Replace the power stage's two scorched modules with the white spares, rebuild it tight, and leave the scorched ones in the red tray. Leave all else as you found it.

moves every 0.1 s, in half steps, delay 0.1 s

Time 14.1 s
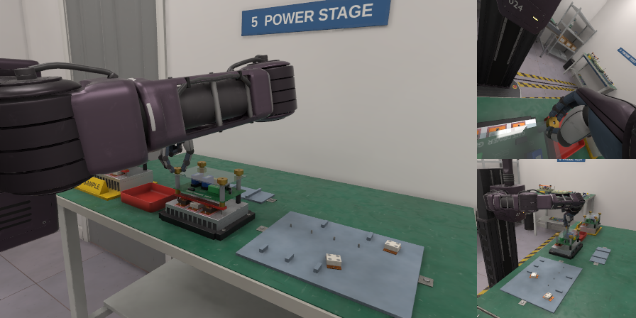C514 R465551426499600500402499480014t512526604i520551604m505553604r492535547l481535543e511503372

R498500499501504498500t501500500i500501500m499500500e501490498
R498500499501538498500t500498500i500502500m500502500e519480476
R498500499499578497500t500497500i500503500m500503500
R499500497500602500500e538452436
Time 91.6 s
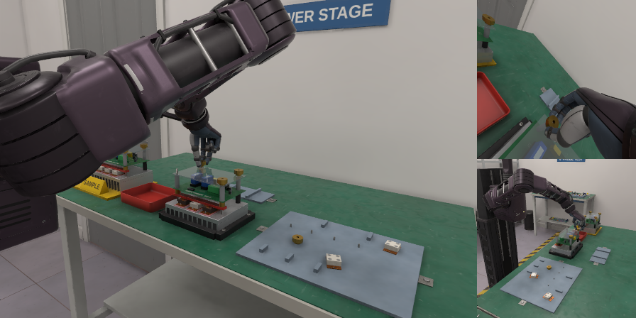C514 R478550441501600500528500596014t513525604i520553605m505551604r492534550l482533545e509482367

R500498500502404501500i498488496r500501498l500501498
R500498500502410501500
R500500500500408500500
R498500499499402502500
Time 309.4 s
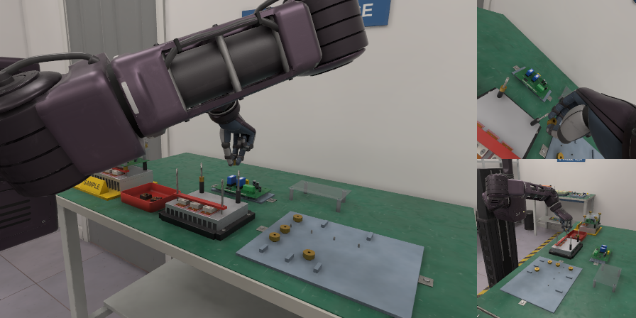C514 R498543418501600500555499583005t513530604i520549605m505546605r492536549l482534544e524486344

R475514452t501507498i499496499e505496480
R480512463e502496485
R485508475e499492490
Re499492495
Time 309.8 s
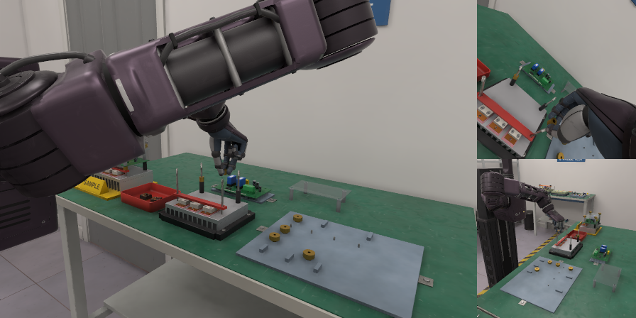C514 R494546409501600500555499583005t513530604i520549605m505547605r492536549l482534544e524484340

hold
hold
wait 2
R497502501
R498504499
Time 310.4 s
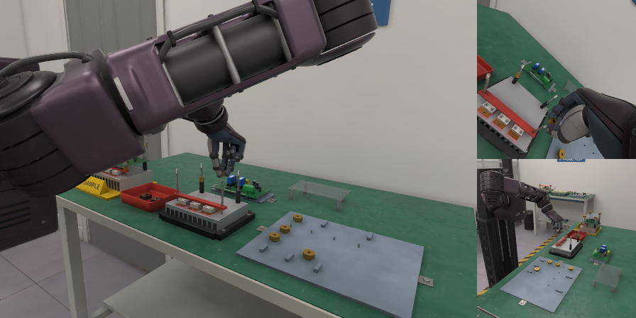C514 R493547407500600500555500583005t513530604i520549605m505547605r492536549l482534544e524483339

R498506496
R498506496
R498504499
R497504501
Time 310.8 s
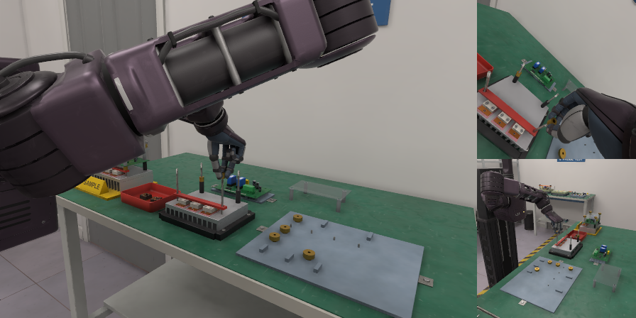C514 R493548407500600500555500583005t513530604i520549605m505547605r492536549l482534544e524483339

hold
R497504501
R497504501
R497506501
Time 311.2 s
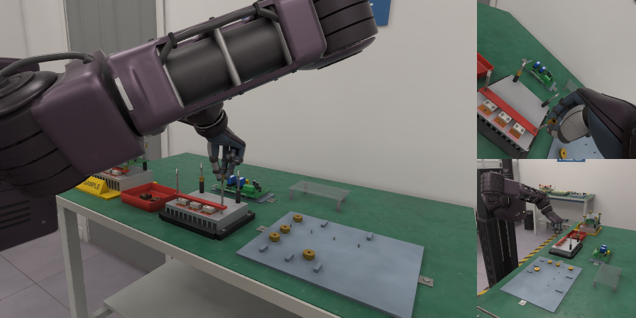C514 R493549407500600500555500583005t513530604i520549605m505547605r492536549l482534544e524484340

R497506501
R498506499
R498506499
hold
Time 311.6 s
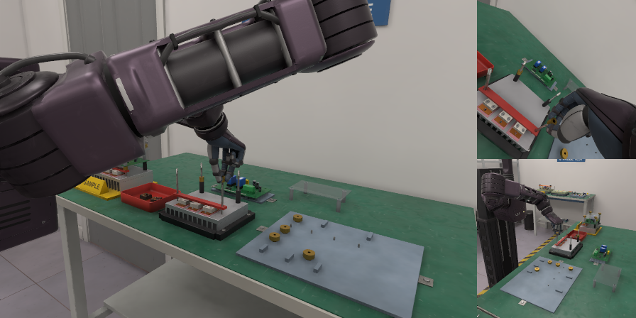C514 R493550407500600500555500583005t513530604i520549605m505547605r492536549l482534544e524485340

R497500501
hold
hold
Rt502506498m500497498
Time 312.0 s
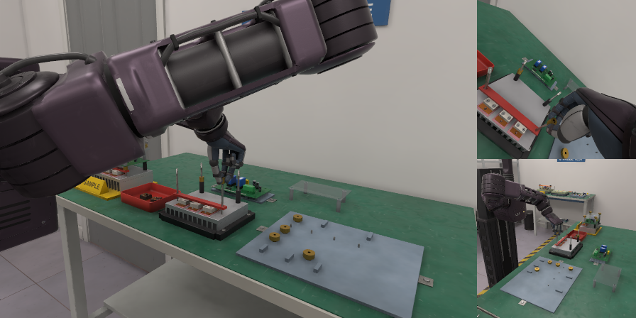C514 R493550407500600500555500583005t513530604i520549605m505547605r492536549l482534544e525485340

R497502501
R497516501
R498534499
R498548499
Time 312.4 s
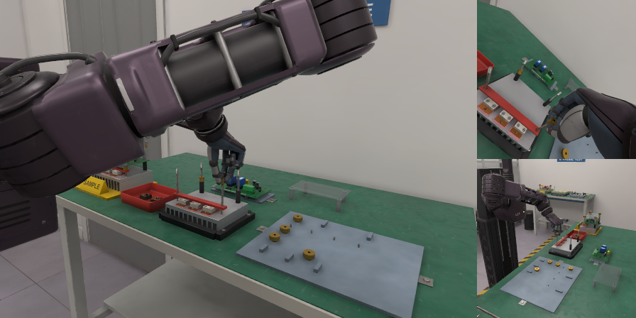C514 R493551407500600500555500583005t514530604i520549605m506546605r492536549l482534544e525486341

R498552499e505528515
R497546501e506524513
R497536501t500505499i499497499m500498500e502518513
R497522501t500502500i500499500m500499500e503514506
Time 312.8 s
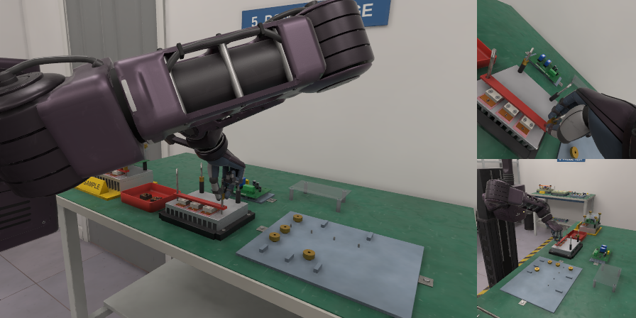C514 R493561407500600500555500583005t514530604i520549605m506546605r492536549l482534544e526491344

Rt500499500i500501500m500501500
Rt500497500i500503500m500503500
R498500499t500495500i500505500m500505500
Rt500491500i500509500m500512500r500499502l500499502
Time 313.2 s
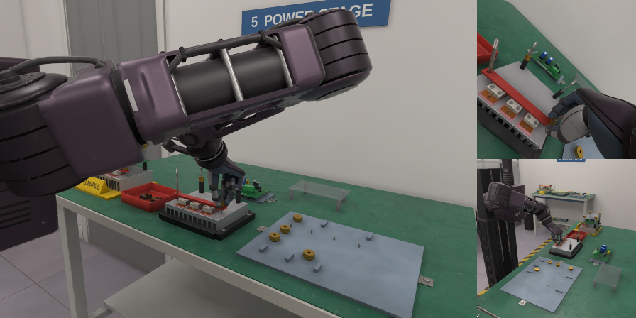C514 R493564407500600500555500583008t514528604i520550605m506548605r492536549l482534544e526493345

Rt499494500i500507500m500509500r500499504l500499503
Rt499496500
Rr500500503l500500502
hold
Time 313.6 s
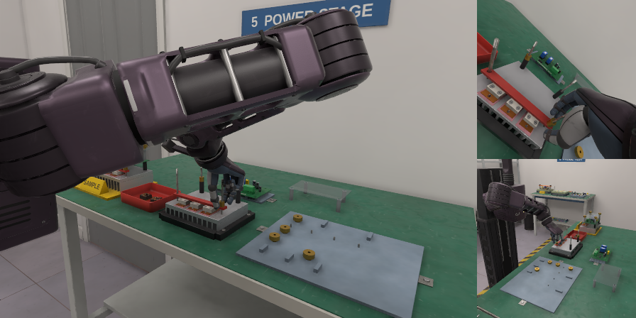C514 R493564407500600500555500583025t513521604i520558605m506558605r492534552l482533547e526493345

Rr500500502l500500501
Rl500500501
Rr500499502l501499502
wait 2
R497478501
R497456501
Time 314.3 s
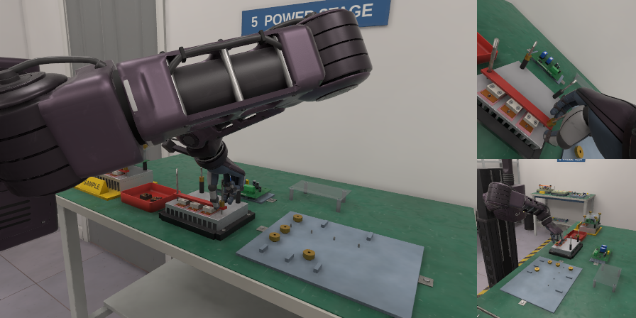C514 R493564407500600500555500583026t513520604i520559605m506558605r492534556l482532550e526493345

R497432501
R497422498e491452472
R496424500e490452473
R494436506e491464483
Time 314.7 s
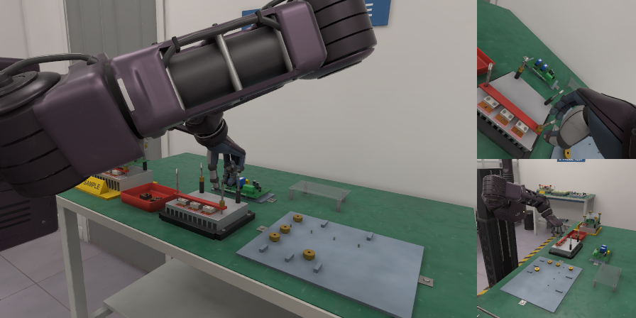C514 R493551407500600500555500583026t513520604i520559605m506558605r492534556l482532550e525486341

R488460521e488476509
R481480540e482484534
R470494563e473488561
R461498582e465494579
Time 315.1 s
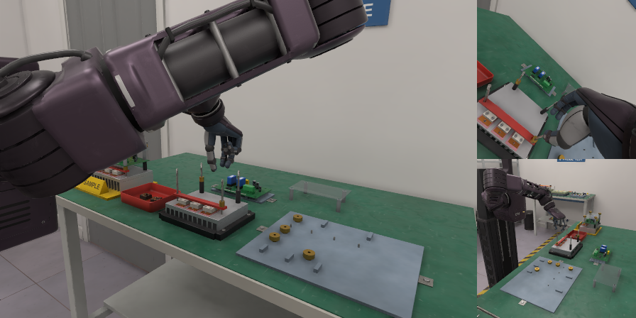C514 R491544410500600500555500583026t513520604i520559605m506558605r492534556l482532550e522481342

R455500592e454496589
R454500594e452502585
R457504584e453508575
R463506574e461512563
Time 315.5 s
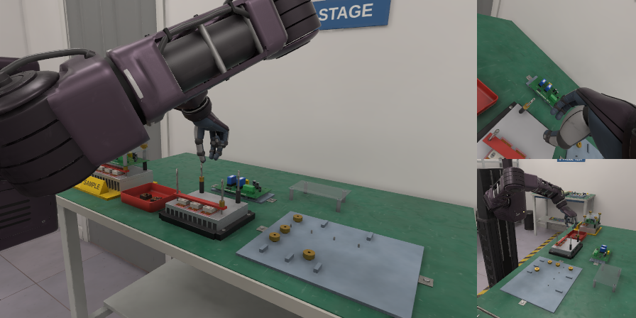C514 R483544427500600499555500583026t513520604i520559605m506558605r492534556l482532550e514480359

R471510557e468512546
R479508543502498501500
R487506522
hold
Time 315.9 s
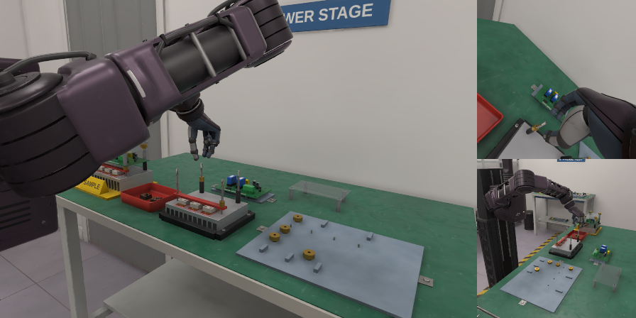C514 R477546440500600499555501584026t513520604i520559605m506558605r492534556l482532550e507482369

R498500499
hold
hold
hold
R498518499
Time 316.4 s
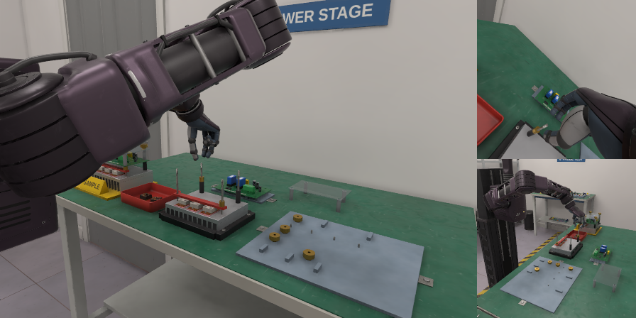C514 R477546441500600500555500584026t513520604i520559605m506558605r492534556l482532550e506483370

R500538500
R500558500
R499560502
R498554499
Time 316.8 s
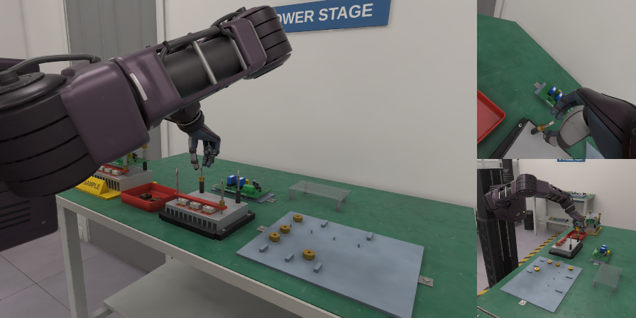C514 R478554441500600500555500584026t513520604i520559605m506558605r492534556l482532550e507486371

R497540498e497518512
R497522498
hold
hold
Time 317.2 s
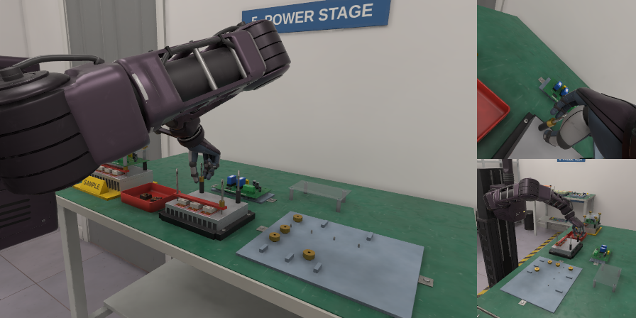C514 R478561441500600500555500584026t513520604i520559605m506558605r492534556l482532550e507491373

Rt500505500i500495500m500495500
hold
Ri500495500m500495500
Rt500504500i500494500m500495500
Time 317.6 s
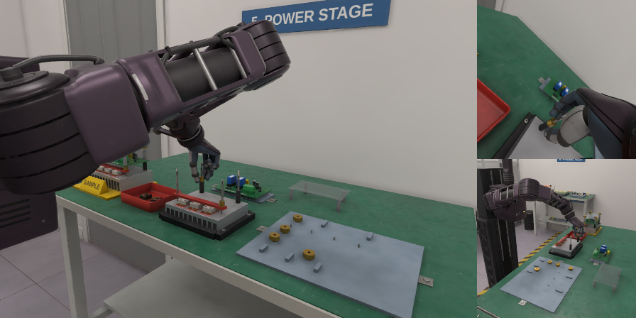C514 R478561440500600500555500584018t513524604i520555605m506554605r492534556l482532550e507491373

Rt500504500i500495500m500495500
Rt500504500i500495500m500495500
Rt500504500
Rt500502499i500498499
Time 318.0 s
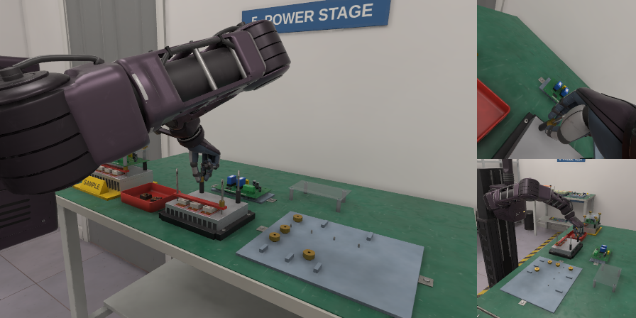C514 R478561441500600500555500584009t513528604i520549606m506549605r492534556l482532550e507491373

Rt500505499i499497499m499498499r500500498l500501499
Rl500500498
Rt500505499i499496499m500497499r500500497
Rl500500498
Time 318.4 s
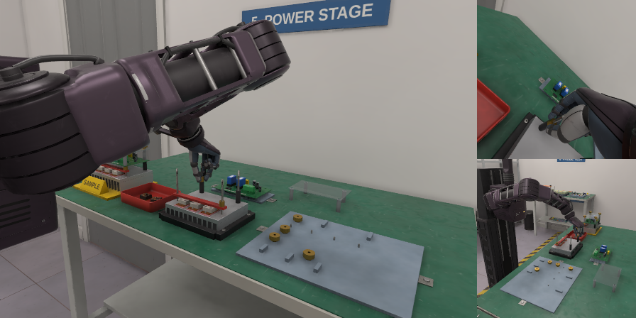C514 R478561441500600500555500584006t513529604i520548606m505547605r492534554l482533549e507491373

Rr500500498
Rt500505498r500501498l500501498
hold
hold
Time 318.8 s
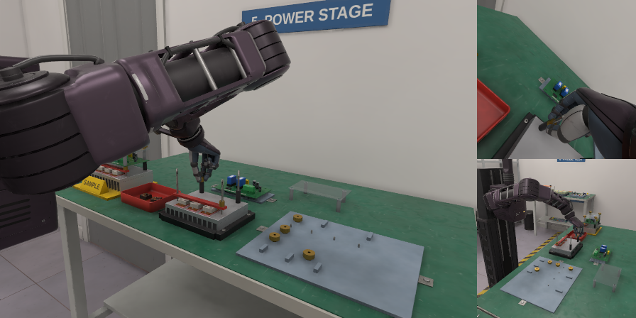C514 R478561441500600500555500584005t513529604i520548605m506547605r492534551l482533546e507491373

R498482499r500501499
R498464499t500506499l500501499
R498448499m499497499
R497442498r499500499
